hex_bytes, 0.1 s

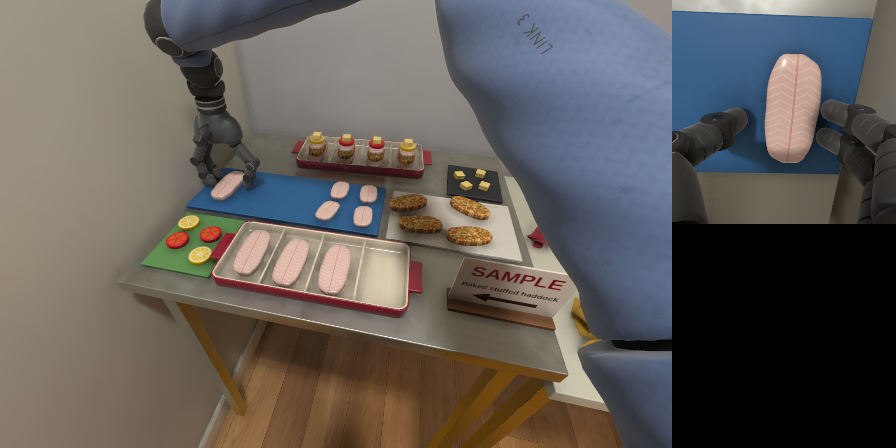R -269 438 665, -1 100 0, -97 -1 25, 71, tips 0 -48 175, 15 45 176, -15 45 176. Base. Head -2 41. Camera 475, 0 67 75, 100 0 0

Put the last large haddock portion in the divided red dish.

7F882B7F1800800800AF380082D7B98007DB7E28007E87E2800800800800800
